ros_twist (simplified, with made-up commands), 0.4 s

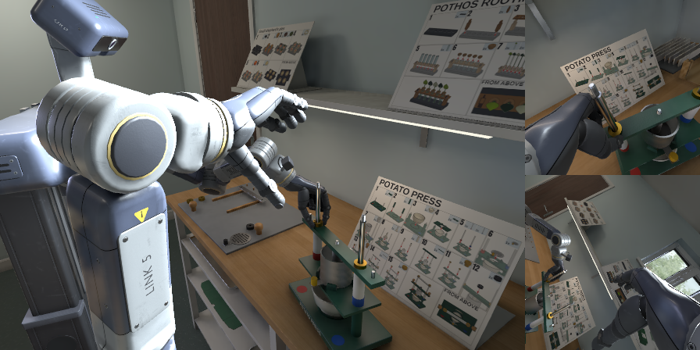R 320 -360 539, 67 23 -71, 36 73 58, 96, tips 15 -12 123, 21 106 124, 4 106 125, -13 107 122, -28 104 102. L 531 -33 229, 4 -37 -93, -100 -5 -2, 10, tips 16 -29 124, 16 -65 125, 7 -45 63, -10 -43 56, -22 -42 51. Base. Camera 192 -739 675, 25 90 -37, 96 -28 -6

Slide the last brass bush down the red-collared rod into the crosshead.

right_twist: {linear: {x: 0.000, y: 0.000, z: 0.000}, angular: {x: 0.00, y: 0.00, z: 0.00}}
right_gripper: {position: 0.096}
right_thumb: {thumb_x: 0.000, thumb_y: 0.000, thumb_z: 0.000}
right_index: {index_x: 0.000, index_y: 0.000, index_z: 0.000}
right_middle: {middle_x: 0.000, middle_y: 0.000, middle_z: 0.000}
right_ring: {ring_x: 0.000, ring_y: 0.000, ring_z: 0.000}
right_little: {little_x: 0.000, little_y: 0.000, little_z: 0.000}
left_twist: {linear: {x: 0.000, y: 0.000, z: 0.000}, angular: {x: 0.00, y: 0.00, z: 0.00}}
left_gripper: {position: 0.012}
left_thumb: {thumb_x: -0.002, thumb_y: 0.040, thumb_z: 0.010}
left_index: {index_x: -0.005, index_y: -0.038, index_z: 0.011}
left_middle: {middle_x: 0.000, middle_y: 0.000, middle_z: 0.000}
left_ring: {ring_x: 0.000, ring_y: 0.000, ring_z: 0.000}
left_little: {little_x: 0.000, little_y: 0.000, little_z: 0.000}
cmd_vel: {linear: {x: 0.000, y: 0.000}, angular: {z: 0.000}}
